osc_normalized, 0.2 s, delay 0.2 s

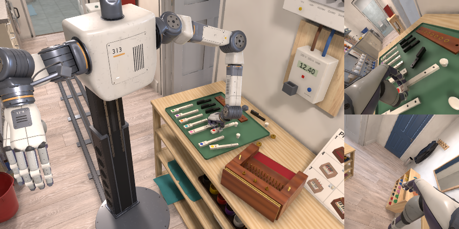R 391 -410 577, 0 0 -100, 94 -34 0, 96, tips 15 -12 123, 21 106 124, 4 106 125, -13 107 122, -28 104 102. L 193 471 48, -2 1 -100, 98 -21 -2, 18, tips 15 -29 124, 24 -62 126, 6 -62 125, -10 -41 61, -21 -40 55. Base. Camera 907 -490 1056, -59 52 -61, 66 75 0

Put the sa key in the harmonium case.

[0.000, 0.000, 0.000, 0.000, 0.000, 0.000, -1.00, 0.000, 0.000, 0.000, 0.000, 0.000, 0.000, 0.000, 0.000, 0.000, 0.000, 0.000, 0.000, 0.000, 0.000, 0.000, 0.204, -0.027, 0.310, -0.014, -0.138, 0.394, 0.93, 0.000, 0.000, 0.000, 0.000, 0.000, 0.000, 0.000, 0.000, 0.000, -0.006, -0.006, -0.010, -0.002, -0.005, -0.007, 0.000, 0.000, 0.000]
